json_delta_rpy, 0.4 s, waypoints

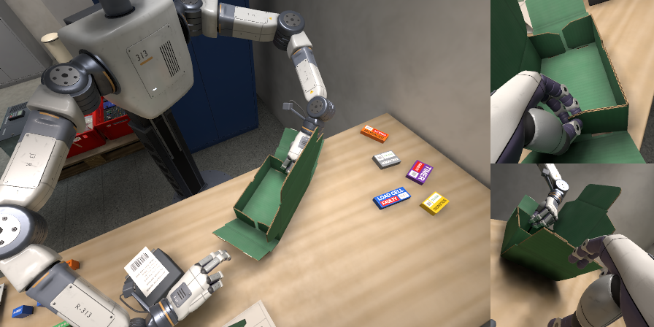R 520 -347 89, 17 63 -76, 19 74 65, 78, tips 15 0 124, 23 93 126, 6 93 126, -10 40 66, -22 39 60. L 521 65 58, -29 -13 -95, -22 97 -7, 0, tips 17 -46 121, 23 -57 122, 4 -59 122, -9 -31 79, -19 -32 73. Base. Camera 716 -387 726, -39 46 -79, 84 53 -11

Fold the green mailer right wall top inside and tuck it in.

{"right": {"position": {"x": 6.9, "y": 63.7, "z": 0.0}, "rotation": {"roll": 4.5, "pitch": -1.1, "yaw": 8.3}, "grip": 0.82, "thumb": {"thumb_x": -0.2, "thumb_y": -0.5, "thumb_z": 0.3}, "index": {"index_x": -0.2, "index_y": 0.6, "index_z": -0.3}, "middle": {"middle_x": -0.1, "middle_y": -0.3, "middle_z": 0.2}, "ring": {"ring_x": 0.0, "ring_y": -0.2, "ring_z": 0.3}, "little": {"little_x": 0.2, "little_y": 0.0, "little_z": 0.1}}, "left": {"position": {"x": -0.1, "y": 1.1, "z": -8.1}, "rotation": {"roll": 0.5, "pitch": 0.8, "yaw": 0.1}, "thumb": {"thumb_x": 3.4, "thumb_y": -23.0, "thumb_z": -13.5}, "index": {"index_x": -2.4, "index_y": 10.6, "index_z": -4.7}, "middle": {"middle_x": 1.2, "middle_y": 11.0, "middle_z": -5.9}, "ring": {"ring_x": -0.2, "ring_y": -1.1, "ring_z": 2.2}, "little": {"little_x": 1.3, "little_y": -0.2, "little_z": 0.0}}, "base": {"forward": -0.3, "left": -0.2, "turn_left": 0.0}}
